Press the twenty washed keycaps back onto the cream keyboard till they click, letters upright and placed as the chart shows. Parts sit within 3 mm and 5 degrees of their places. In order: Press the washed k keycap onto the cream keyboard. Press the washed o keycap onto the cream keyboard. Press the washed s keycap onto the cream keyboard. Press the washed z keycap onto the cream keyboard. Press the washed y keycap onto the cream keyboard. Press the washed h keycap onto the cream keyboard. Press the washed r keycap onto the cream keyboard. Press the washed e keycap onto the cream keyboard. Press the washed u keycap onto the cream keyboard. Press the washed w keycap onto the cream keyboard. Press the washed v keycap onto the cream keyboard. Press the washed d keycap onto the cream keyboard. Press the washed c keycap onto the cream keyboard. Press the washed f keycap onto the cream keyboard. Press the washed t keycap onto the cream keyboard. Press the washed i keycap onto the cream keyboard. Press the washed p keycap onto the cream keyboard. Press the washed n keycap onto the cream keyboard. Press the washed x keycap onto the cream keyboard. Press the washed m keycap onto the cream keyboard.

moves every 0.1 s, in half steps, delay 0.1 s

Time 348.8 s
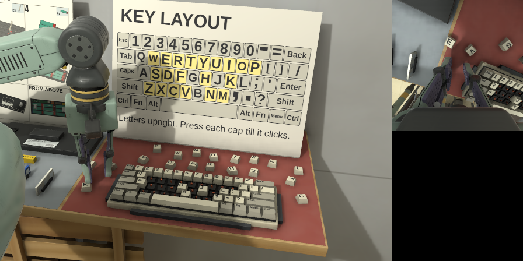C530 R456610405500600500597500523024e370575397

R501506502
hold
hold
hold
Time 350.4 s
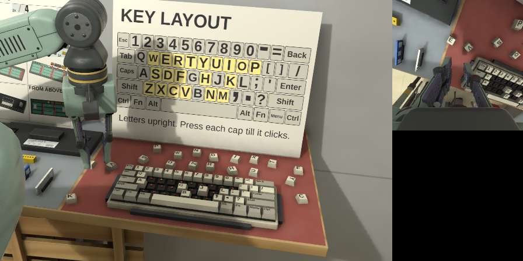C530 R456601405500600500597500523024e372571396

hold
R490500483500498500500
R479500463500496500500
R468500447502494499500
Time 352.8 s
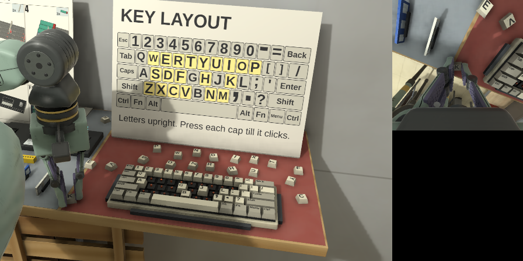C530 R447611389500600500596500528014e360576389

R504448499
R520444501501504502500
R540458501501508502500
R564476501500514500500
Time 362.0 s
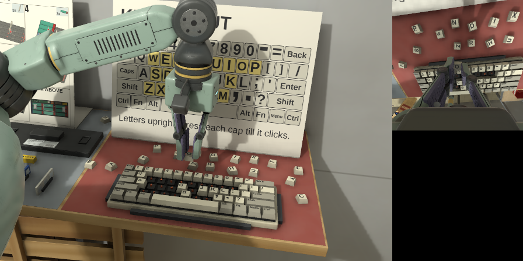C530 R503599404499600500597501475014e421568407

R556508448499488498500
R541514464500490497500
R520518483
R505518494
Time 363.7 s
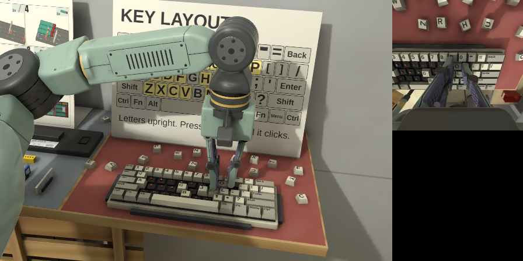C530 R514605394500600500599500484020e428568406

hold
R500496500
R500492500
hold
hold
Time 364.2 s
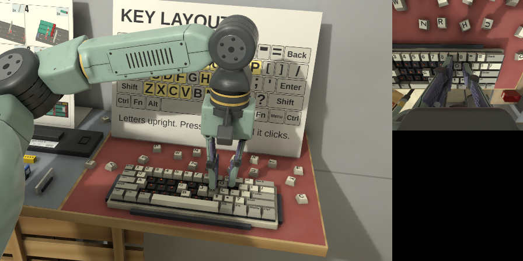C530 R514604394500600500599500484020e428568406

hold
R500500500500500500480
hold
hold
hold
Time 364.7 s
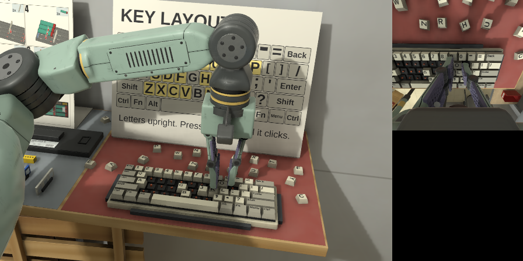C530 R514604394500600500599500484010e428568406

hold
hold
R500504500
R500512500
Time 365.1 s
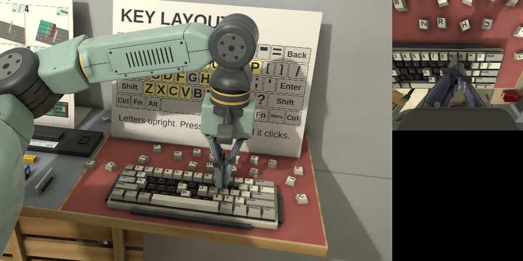C530 R514604394500600500599500484000e428568406

R500516500
R500516500
R500514500
R500514500500500503500
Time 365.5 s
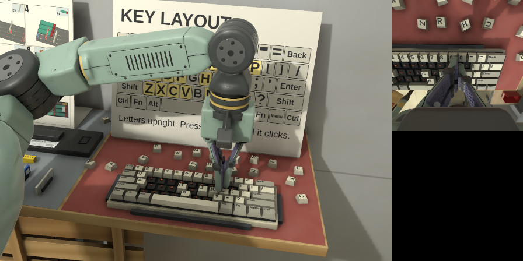C530 R514605394501600500599499484000e428569407

hold
hold
R500494500500500500518
R497476502500502500500
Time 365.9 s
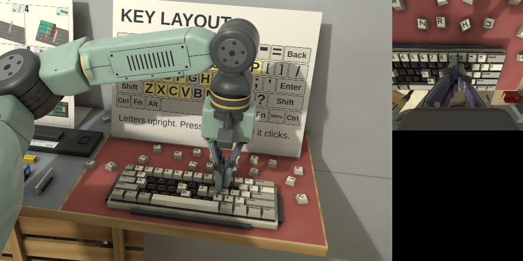C530 R514605394500600500599500484000e428568406

R482464515500506500500
R463466531500510500500
R442482553500516500500
R424494569498522501500
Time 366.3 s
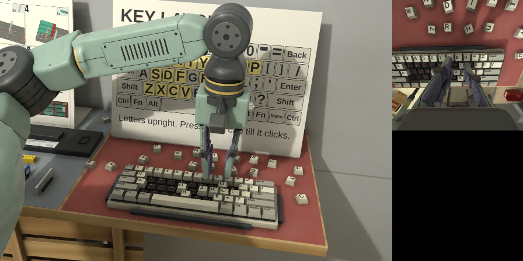C530 R509599399500600501598500478024e422568407

R410500581498526501500
R405500584500528500500
R412500577500526500500
R424502566501522502500e437506493
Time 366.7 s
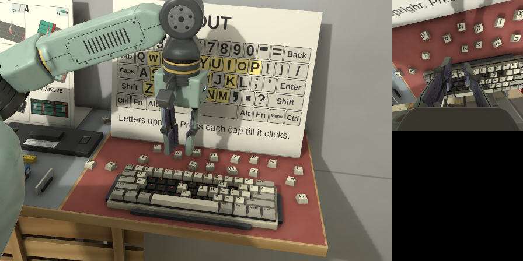C530 R490599416501600500592499460024e405574409

R442508550501518502500e448488485
R461512535501512502500e463492489
R481508518
hold
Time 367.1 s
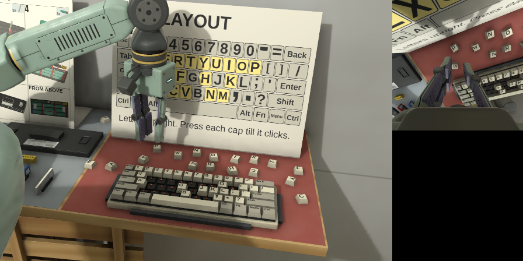C530 R479600425500600500586500450024e396573407

hold
hold
R495508489
R488518479
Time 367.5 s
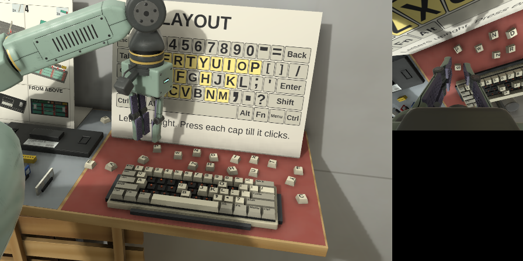C530 R478601426500600500586500450024e396573407

R485524476
R489528481
R495530489
R498528497
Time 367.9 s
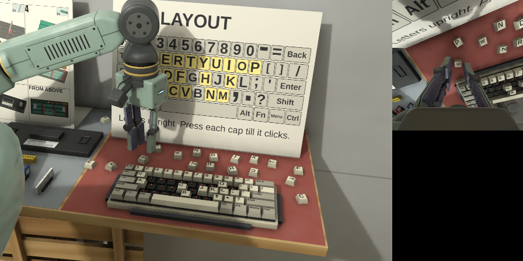C530 R476605421500600501586500450024e392575407

R500522500
R500514500
hold
hold
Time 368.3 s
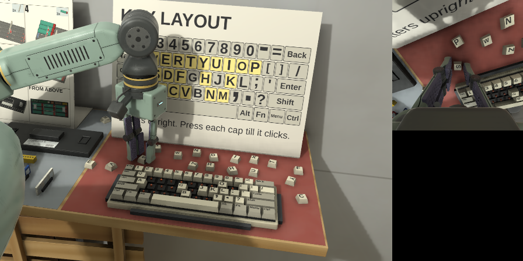C530 R475610421500600500586500450024e391578408

R500500500500500500476
hold
hold
hold
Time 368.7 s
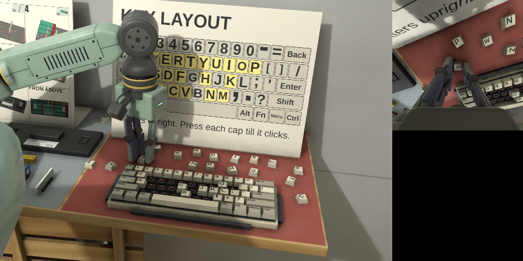C530 R475610421500600500586500450015e391578408

hold
hold
hold
hold
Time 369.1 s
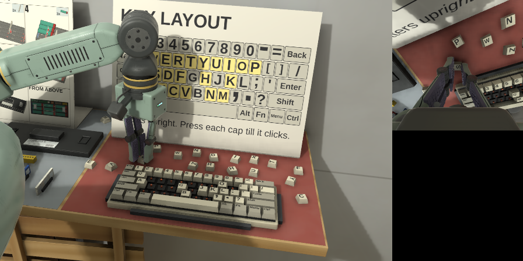C530 R475610421500600500586500450014e391578408

R500472500
R502448499500498500500
R503446490500482500500
R503458483500464500500
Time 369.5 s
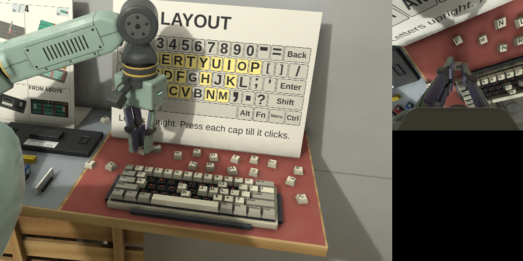C530 R476602420500600500589500454014e393573406

R506476474500444500500
R509492467500428500500
R510500459500414500500
R511500456499406498500e498476484
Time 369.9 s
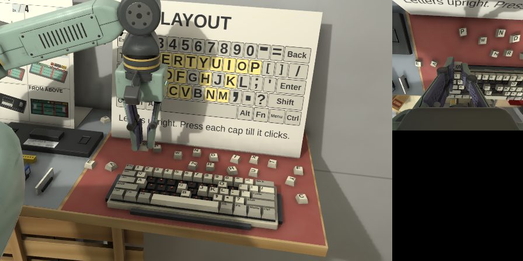C530 R477599413500600501600500504014e392565402

R511500453499402498500e504498499
R510500456499402498500e509506506
R512500455498404501500e510498503
R512500455498406501500e511496502
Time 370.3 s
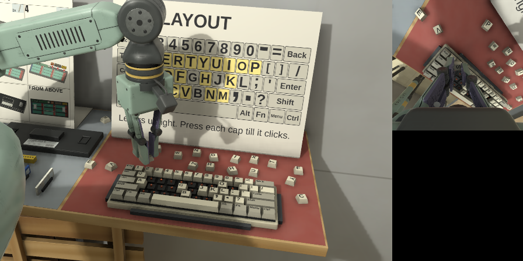C530 R480599403500600500572500570014e394564402

R508500460500414500500e510500503
R507502465500424500500e507502503
R506508474500444500500e507508507
R505514482500462500500e505516511
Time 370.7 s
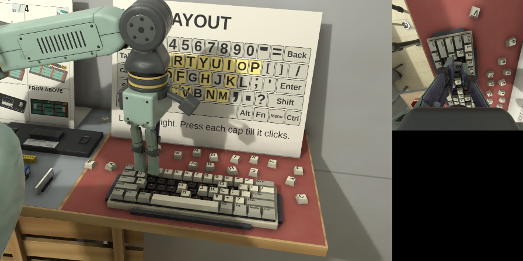C530 R482600396500600500525500597014e396564402

R501518492499480498500e502518510
R500518497
R500512500
hold
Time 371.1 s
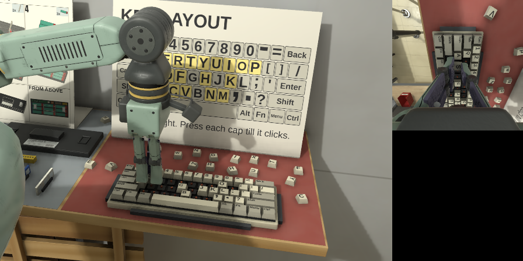C530 R482603395500600500516500599014e396567404

hold
hold
R500504500
R500506500500498500500
R498508501
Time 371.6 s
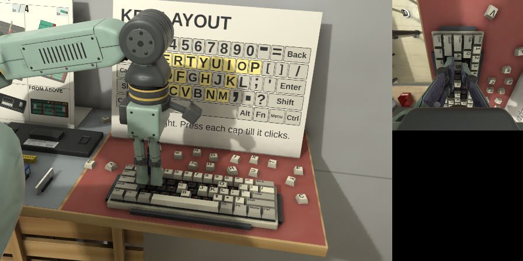C530 R482604395500600500516500599014e395567404

R498506501
R500504500
R500504500500500500510
R500502500500500500506
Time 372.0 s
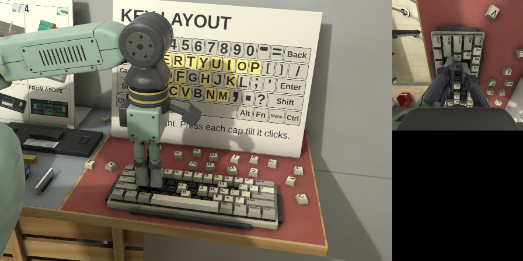C530 R482605395500600500515500599014e395568404

hold
hold
hold
R500496500
R500494500
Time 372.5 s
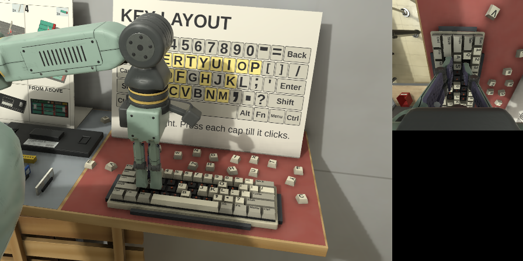C530 R482605395500600500515500599020e395568404

R500494500
hold
hold
hold
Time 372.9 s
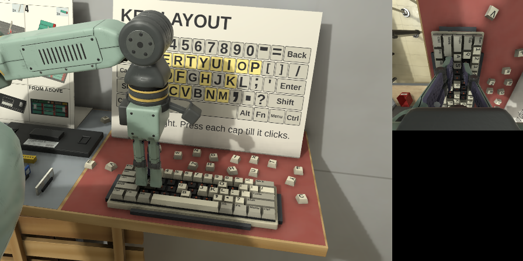C530 R482604395500600500516500599020e395567404

R500500500500500500480
hold
hold
hold
hold
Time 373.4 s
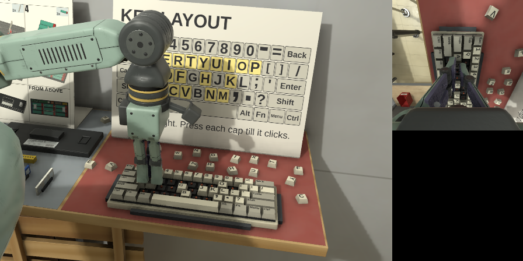C530 R482604395500600500516500599000e395567404

hold
R500504500
R500512500
R500516500
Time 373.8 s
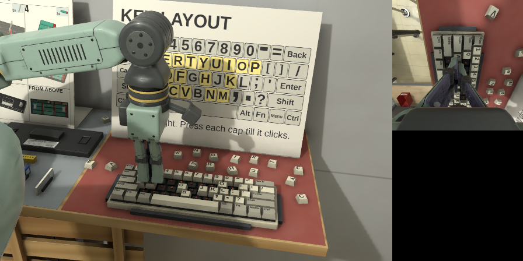C530 R482605395500600500516500599000e395568404

R500516500
R500514500
hold
hold
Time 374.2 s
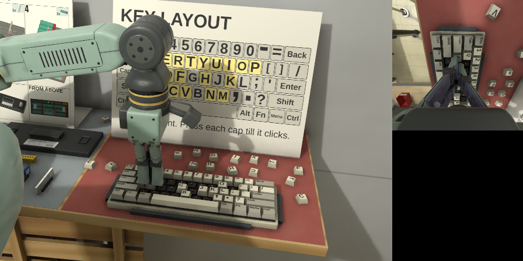C530 R482605395500600500515500599000e395568404

R500494500500500500518
R501474502
R510464515500504500500
R521468534500508500500
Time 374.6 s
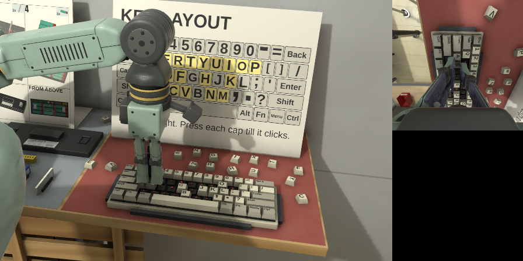C530 R483601396500600500517500599020e397566404

R535484556500512500500
R542494570500516500500
R545500574500518500500
R541502569502516499500
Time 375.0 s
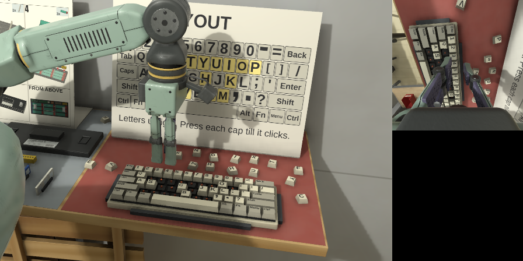C530 R491599410499600499527501596024e406568406

R532508553502512499500
R524512537502508499500
R513510518
R503504508502502499500
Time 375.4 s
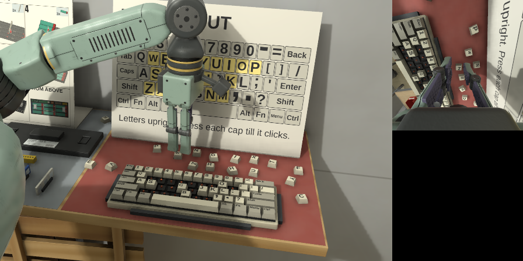C530 R496601418500600499533501594024e412570408

hold
hold
R513506494
R524514488
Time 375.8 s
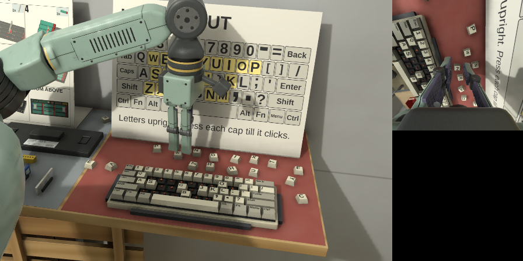C530 R497601418500600500534500594024e412570408

R526524489
R520530493
R510530498500502500500
R503528498
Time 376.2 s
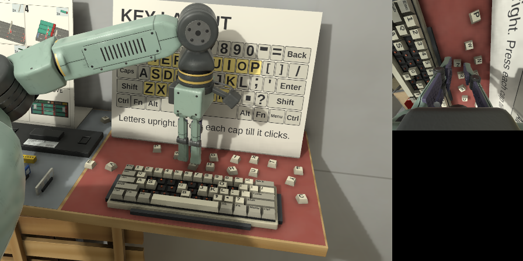C530 R501607416500600500534500594024e415573409

R500520500
R500512500
R500506500
hold
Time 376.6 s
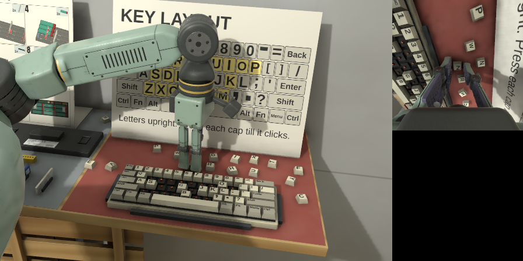C530 R501610416500600500535500594024e415574410

hold
R500500500500500500476
hold
hold
hold
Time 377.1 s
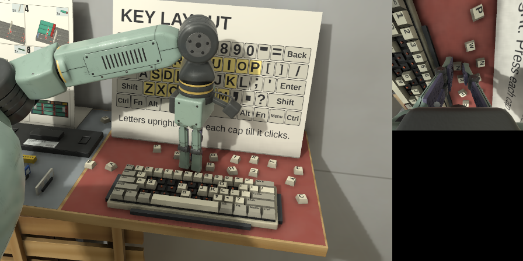C530 R501610416500600500534500594014e415574410

hold
hold
hold
hold
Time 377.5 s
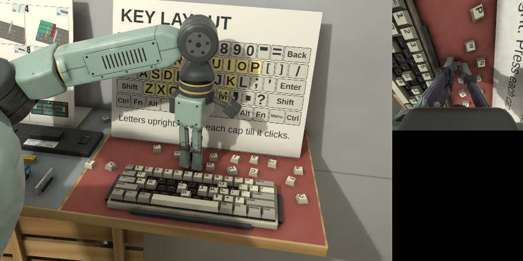C530 R501610416500600500534500594014e415574410

R500474500
R499448498500496500500
R492442489500480500500
R482458478500460500500
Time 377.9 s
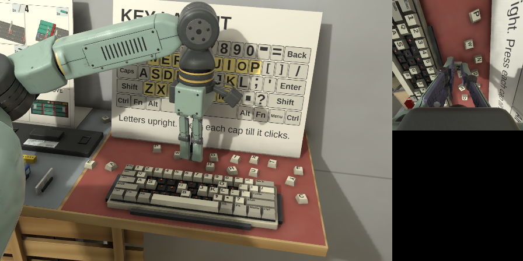C530 R501602415500600500529500596014e415570408

R471478469500438500500
R464492459500420500500
R457498450500404500500e452484487
R452500446498394501500e453492489
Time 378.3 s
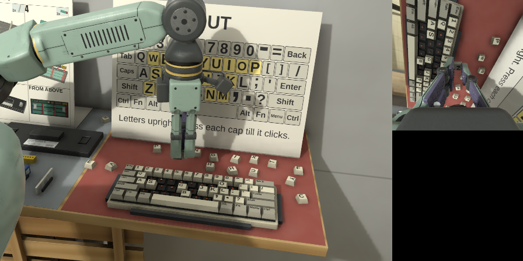C530 R493599407500600501472499596014e406563404

R452502446498390501500e452494487
R453500447498394501500e458502493
R458498451498404501500e467514501
R464502459497416500500e470510499
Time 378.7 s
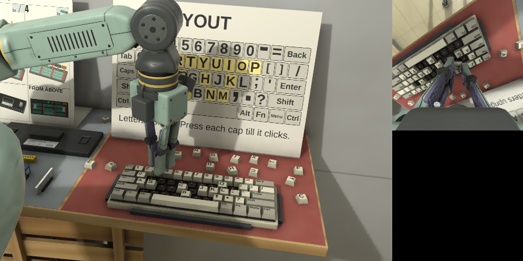C530 R483599395500600501413500549014e397564402

R474510470498436501500e477508499
R479514478500456500500e486516505
R489518488500478500500e493518507
R498518497
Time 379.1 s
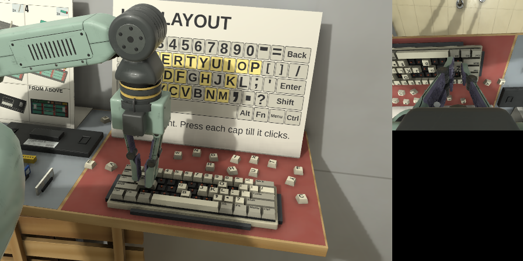C530 R479602390500600501401500517014e393566403

hold
hold
R500500500
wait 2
R500504500
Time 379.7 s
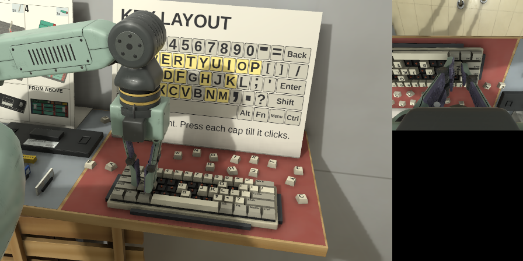C530 R479603390500600500401500516014e393567403

R498508501
R498508501
R500508500
hold
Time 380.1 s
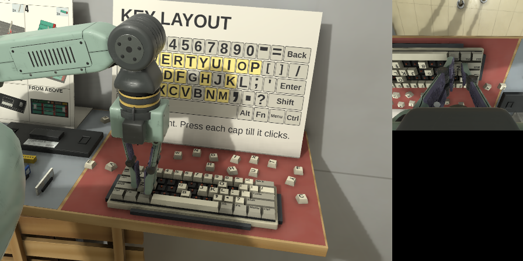C530 R479604390500600500401500516014e393568403

R500504500500500500510
R499502498500500500506
hold
hold
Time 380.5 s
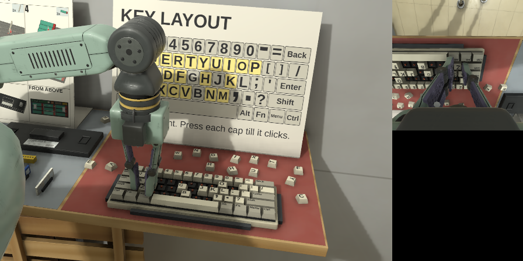C530 R479605390500600500401500516019e392568403

R500500500
R500498500
R500494500
R500494500
hold
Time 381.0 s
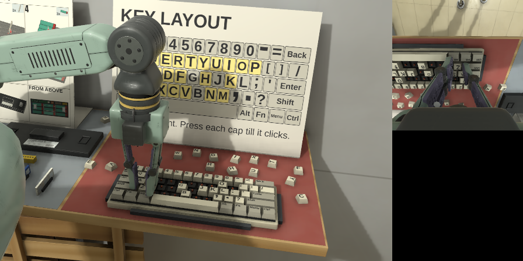C530 R479604390500600500401500516020e392567403

hold
R500500500500500500480
hold
hold
hold
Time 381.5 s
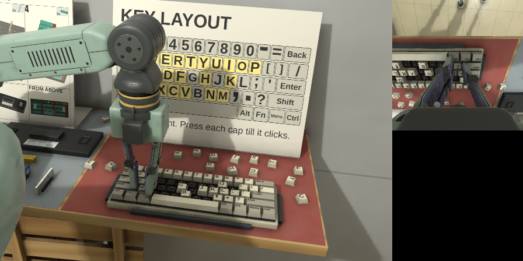C530 R479604390500600500401500516011e392567403

hold
hold
hold
R500506500
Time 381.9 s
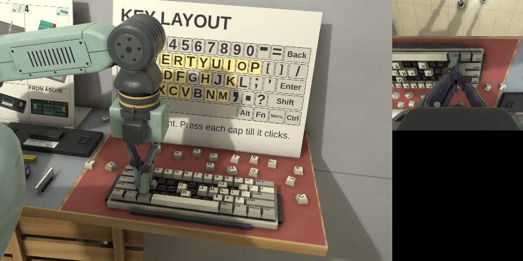C530 R479604390500600500401500516000e392567403

R500514500
R500516500
R500514500
hold
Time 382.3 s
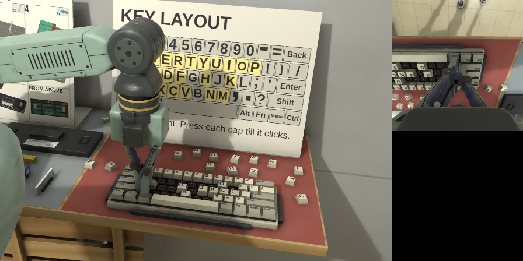C530 R479605390500600501401500516000e392568403

hold
R500494500498500501518
R504476502501504502500
R521464505501516502500
